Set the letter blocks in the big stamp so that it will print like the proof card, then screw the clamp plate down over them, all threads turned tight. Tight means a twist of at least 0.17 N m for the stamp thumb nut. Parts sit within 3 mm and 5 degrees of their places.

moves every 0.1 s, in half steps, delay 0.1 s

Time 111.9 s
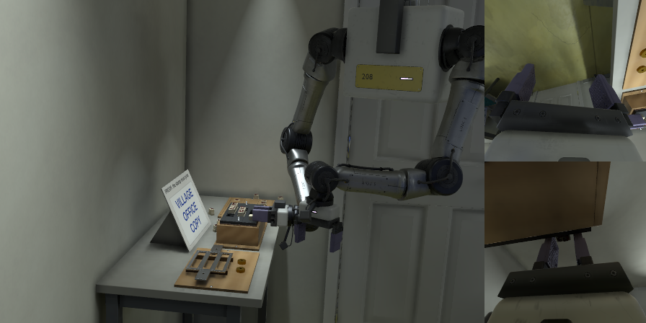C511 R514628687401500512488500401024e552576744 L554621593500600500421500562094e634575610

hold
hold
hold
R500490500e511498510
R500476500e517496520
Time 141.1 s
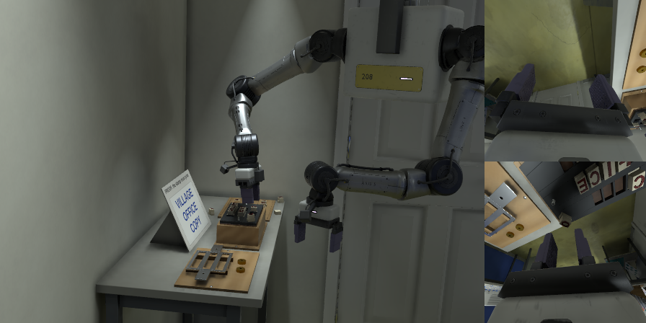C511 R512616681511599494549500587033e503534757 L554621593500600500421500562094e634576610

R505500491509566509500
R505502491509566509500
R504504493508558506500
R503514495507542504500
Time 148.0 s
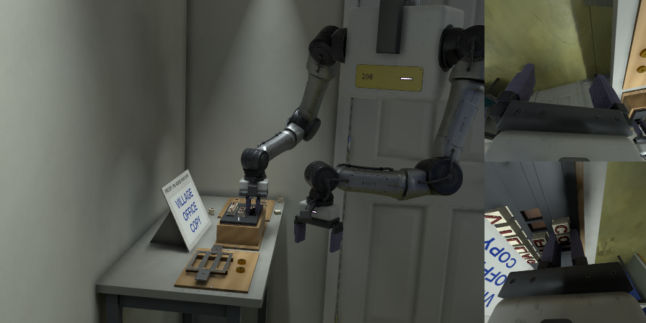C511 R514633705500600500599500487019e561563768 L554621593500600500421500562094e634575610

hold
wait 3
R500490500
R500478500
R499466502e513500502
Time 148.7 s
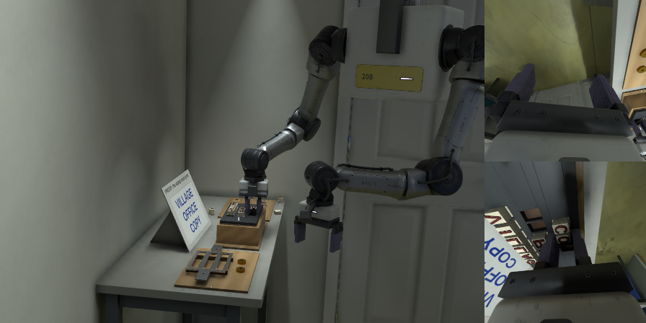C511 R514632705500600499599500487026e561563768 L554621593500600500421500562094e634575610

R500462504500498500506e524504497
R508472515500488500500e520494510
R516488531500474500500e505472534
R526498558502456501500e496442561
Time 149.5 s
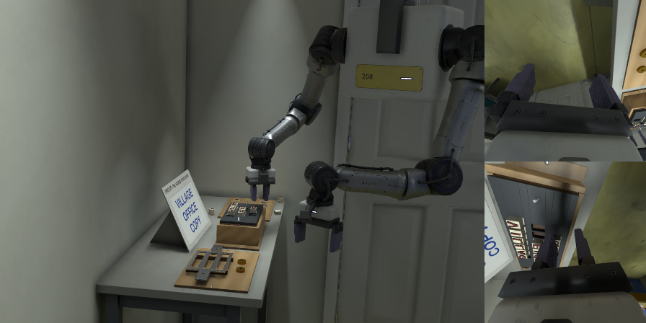C511 R521625721500600500595500531032e563547784 L554621593500600500421500562094e634575610

R548500603501420498500e482390556
R538498587501430498500e555448528
R531500567500444500500e629506499
R532502557500454500500e650528480
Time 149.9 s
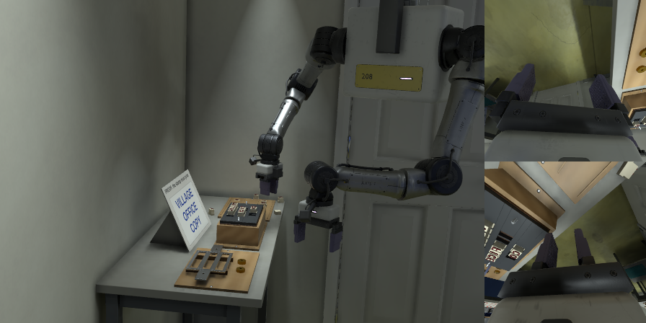C511 R529625742500600500564500577032e564527795 L553621593500600500421500562094e634575610

R533504562500450500500e637526469
R533510575502440501500e622520464
R539520585502432501500e605514462
R543538587500428500500e569510470
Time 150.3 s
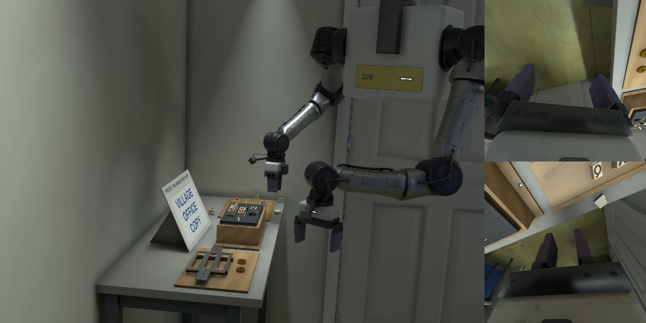C511 R536626756500600500531500595032e592532791 L554621593500600500421500562094e634576610

R539558585500430500500e534510482
R530568569502444501500e515524480
R522568549502462501500e509538473
R511554522500478500500e501536476
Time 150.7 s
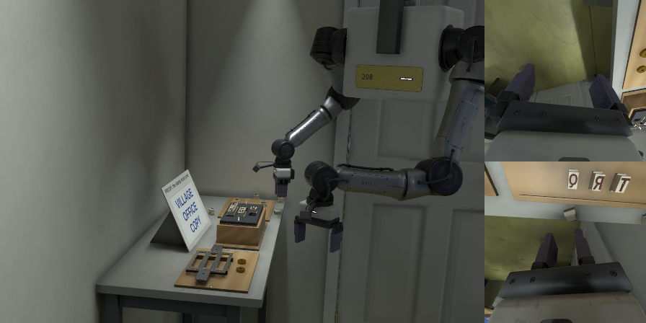C511 R543636773500600500485500599032e602535786 L554621593500600500421500562094e634576610

R504536506
R499516502
hold
hold
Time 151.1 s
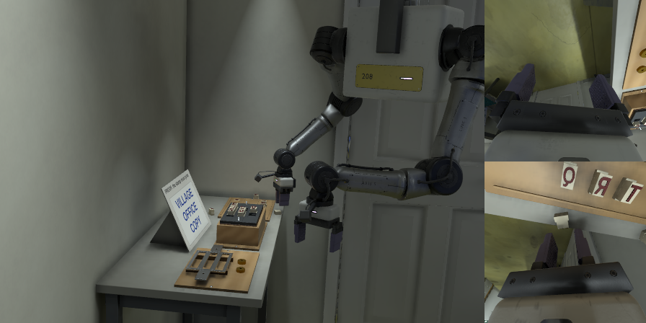C511 R545645776500600500476500597032e602540783 L554621593500600500421500562094e634575610

hold
R501508498
R504518497500502500500
R504528497
R501530498
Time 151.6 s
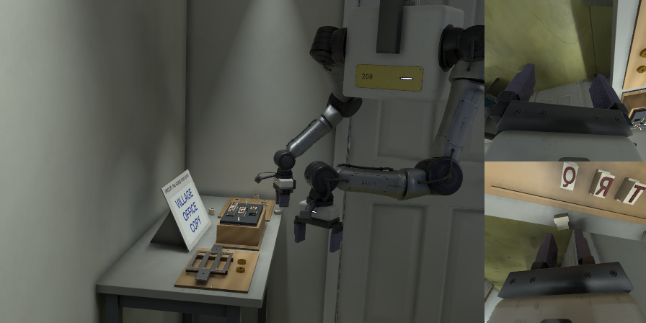C511 R545646776500600500476500597032e602541782 L554621593500600500421500562094e634575610

R498528499
R500524500
R500518500
R500510500
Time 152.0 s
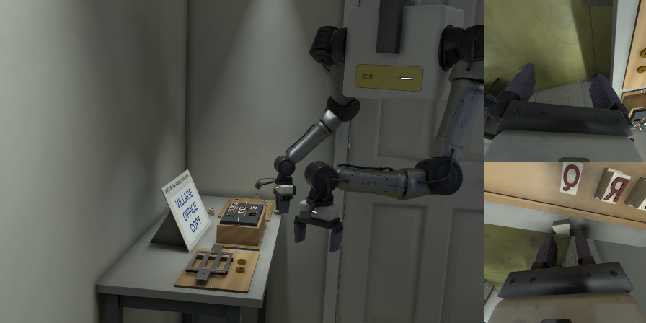C511 R545652776500600500476500597032e600545780 L554621593500600500421500562094e634575610

R500504500
hold
hold
R500500500500500500468
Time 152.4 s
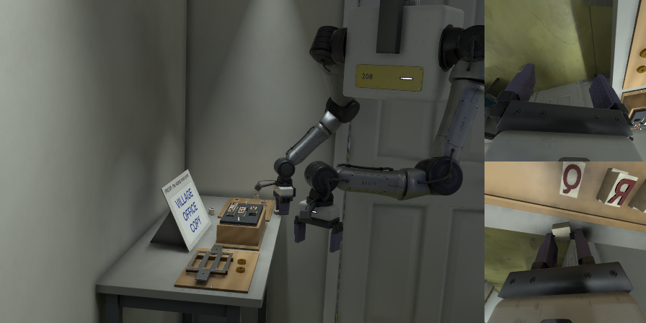C511 R545654776500600500476500597032e599546780 L554621593500600500421500562094e634575610

hold
hold
hold
hold
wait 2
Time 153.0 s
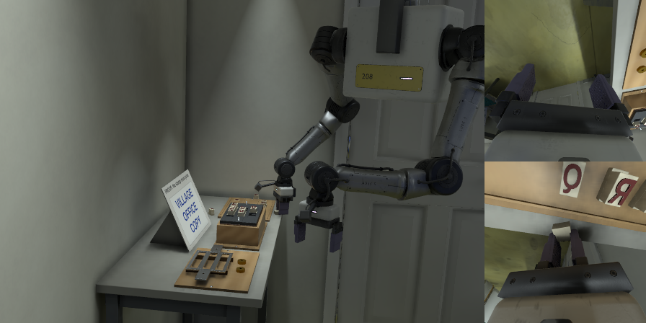C511 R545654776500600500476500597019e599546780 L554621593500600500421500562094e634575610

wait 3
R500490500
R500476500
R499454497502504496500
R496436491503510490500e522482505
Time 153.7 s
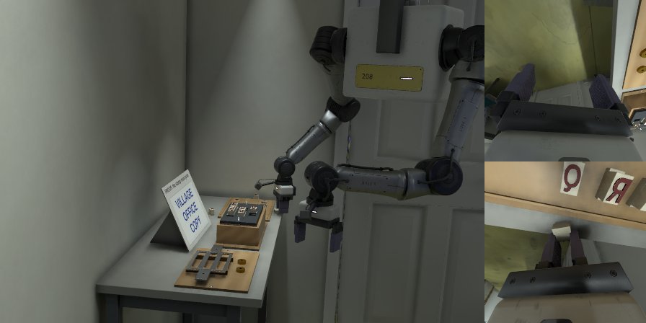C511 R545651776500600500476500597019e600544780 L554621593500600500421500562094e634575610

R489418478503520477500e524504488
R482410466503532463500e514532469
R476414454500544453500e479548471
R474426446497550445500e442548486
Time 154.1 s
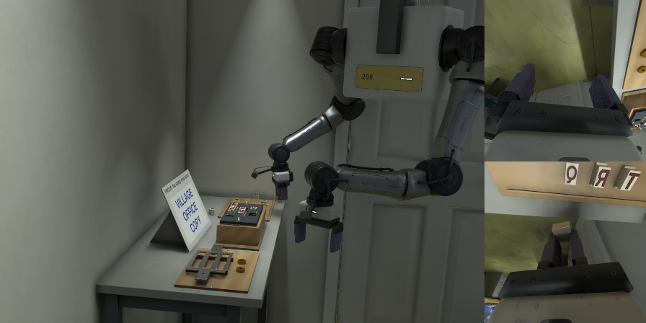C511 R544636772515599501490500599019e604544779 L554621593500600500421500562094e634576610

R470444440493552440500e412542500
R466462435487554437500e403542497
R465476433478556437500e396530501
R464486430472556441500e398512511
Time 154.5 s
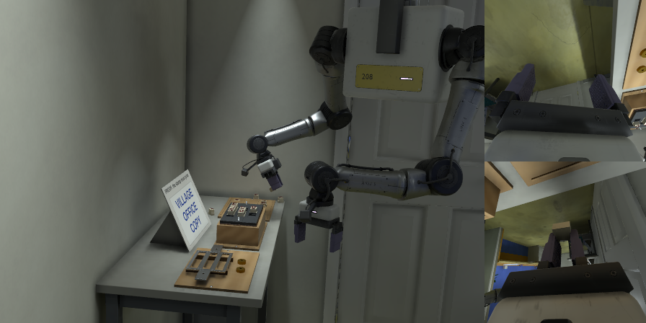C511 R538623760551585485527500596019e590553776 L554621593500600500421500562094e634576610

R462488433467556445500e403500513
R460490434464556448500e415498508
R457488431458556454500e426500500
R454490432456556459500e439506491
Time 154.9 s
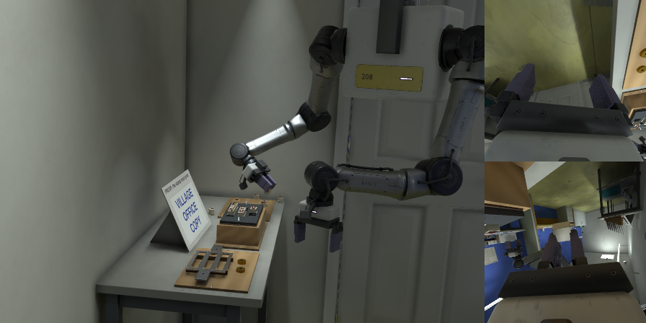C511 R531621746566552446563501578019e570555778 L554621593500600500421500562094e634576610

R453490438453554465500e457518478
R458490447455550470500e476530468
R467492459464538479500e492532467
R477498470475526487500e499526470
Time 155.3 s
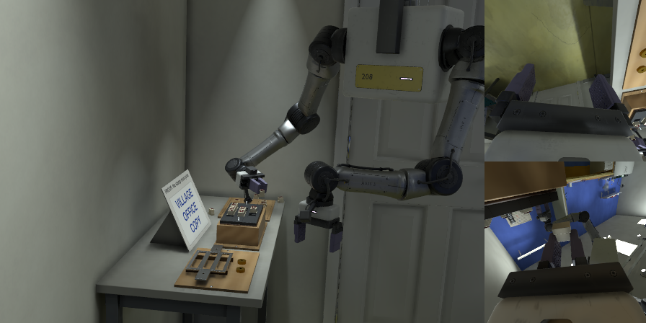C511 R522618733549513414587500549019e561558774 L554621593500600500421500562094e634576610

R488506485488514494500
R496512494495506497500
R500512500
R500510500
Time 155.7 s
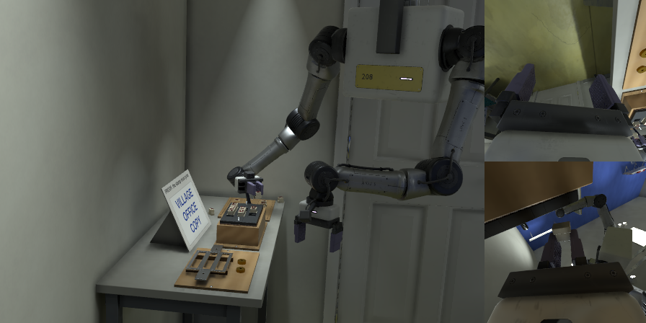C511 R519619729538500407593500538019e560562769 L554621593500600500421500562094e634576610

hold
hold
hold
R500502500
R500506500
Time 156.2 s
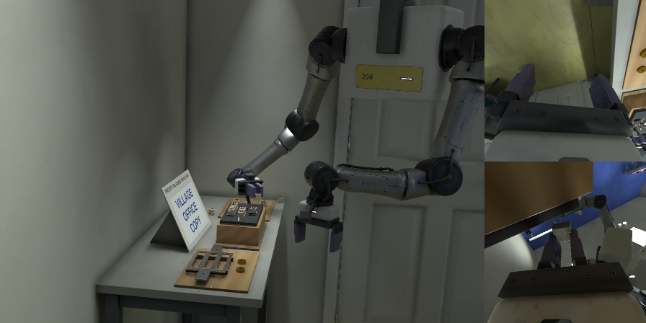C511 R519620729538500407593500538019e560563768 L554621593500600500421500562094e634576610

R501510498
R501512498
R500512500
R499512502
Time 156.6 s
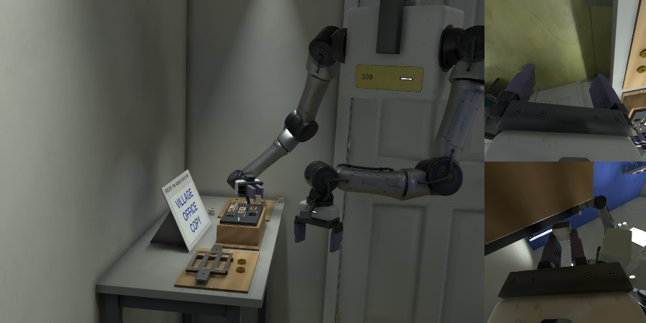C511 R519622729538500407593500538019e559564767 L554621593500600500421500562094e634576610

R500512500
R500510500
R501508498
R500506500
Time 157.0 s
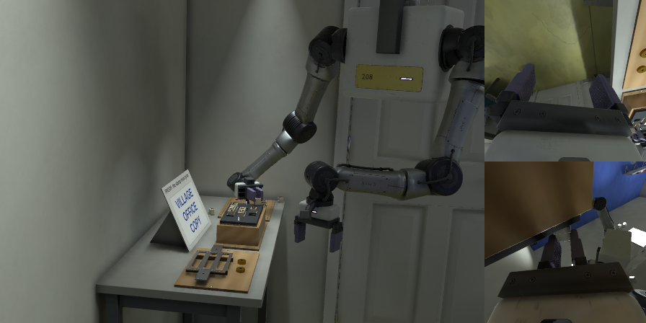C511 R519625729538500407593500538019e557565765 L554621593500600500421500562094e634576610

R500506500500500500510
R500504500500500500507
hold
hold
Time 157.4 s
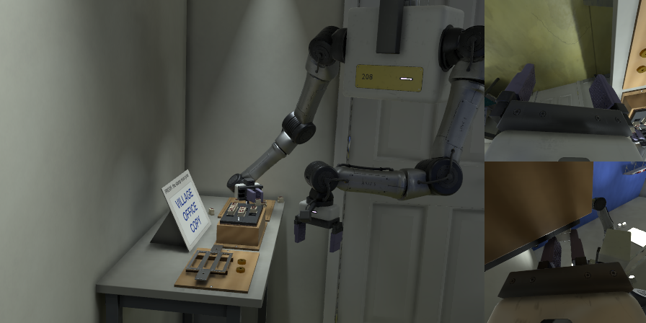C511 R519626729538500407593500538022e556565764 L554621593500600500421500562094e634576610

hold
hold
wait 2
R495490509
R494478517
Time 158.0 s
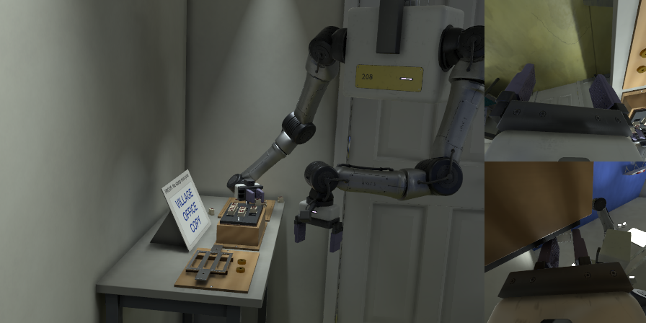C511 R519626729538500407593500538026e556565764 L554621593500600500421500562094e634576610

R494460517502500501500
R498450508504500502506
R500456500512500506500
R502470496524500510500
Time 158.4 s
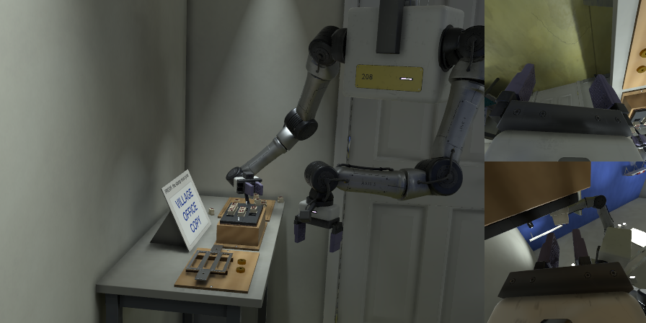C511 R518619731538501408592500538026e560562770 L554621593500600500421500562094e634576610

R504488493542500515500
R505504491556500522500
R505512489568500526500
R503514490573502529500
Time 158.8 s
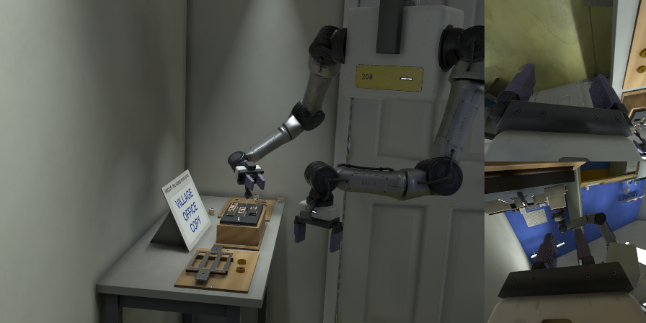C511 R519615730537531412592500539032e567553780 L554621593500600500421500562094e634576610

R502512492575502529500
R503510495575500529500e496442538
R502508496573498529500e485454528
R502508496571500528500e482478513
